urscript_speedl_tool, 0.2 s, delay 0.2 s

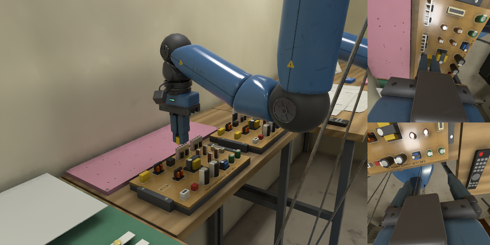R 364 288 950, 0 100 0, 61 0 79, 94. L -18 299 727, 1 100 1, 79 0 -61, 11. Camera 382, -1 34 94, 100 4 0

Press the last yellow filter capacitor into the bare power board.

speedl(in_tool([0.000, 0.000, 0.000, 0.00, 0.00, 0.00]), a=5) # right
rq_move(0) # right
speedl(in_tool([-0.212, 0.082, 0.061, 0.01, -0.01, 0.00]), a=5) # left
rq_move(240) # left
